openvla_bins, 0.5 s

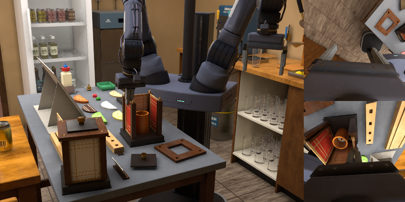R -91 2 1347, -10 86 49, -93 10 -36, 2. L 377 -108 1146, -1 95 31, -88 -16 46, 110. Base. Camera 584, 1 -95 -31

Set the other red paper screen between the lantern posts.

128 128 128 129 128 129 56 128 128 128 128 128 128 255 128 128 128
